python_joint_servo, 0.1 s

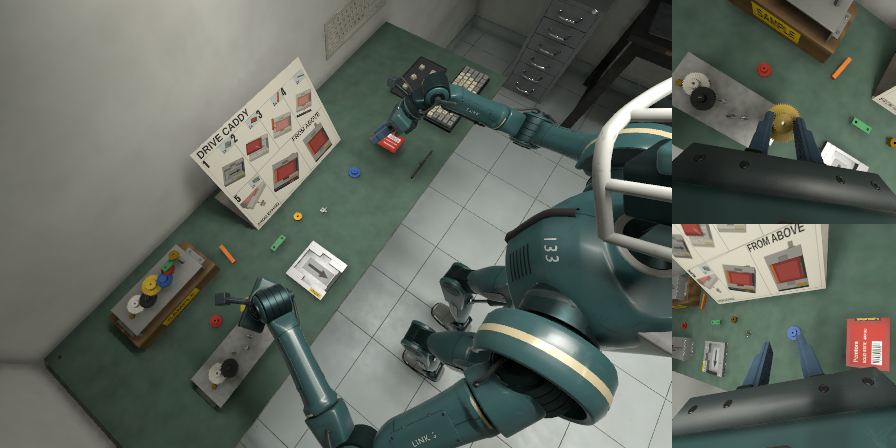R joints 40 32 -31 97 -125 76 23, 574 -158 165, 46 42 -78, 28 -90 -33, 34. L joints 37 58 -36 96 -133 77 45, 539 415 127, 44 15 -89, 35 -94 1, 29. Torso joints 433. Base. Camera 267 402 961, 26 -31 -91, -79 -62 -2
right.servo_j([0.703, 0.564, -0.546, 1.689, -2.187, 1.327, 0.396])
right.gripper.move(0.034)
left.servo_j([0.642, 1.015, -0.620, 1.677, -2.326, 1.351, 0.783])
left.gripper.move(0.029)
torso.move(0.433)
base.move(0.000, 0.000, 0.000)

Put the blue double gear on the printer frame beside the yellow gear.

right.servo_j([0.740, 0.477, -0.677, 1.593, -2.339, 1.343, 0.433])
left.servo_j([0.601, 1.093, -0.579, 1.627, -2.296, 1.312, 0.798])
left.gripper.move(0.018)
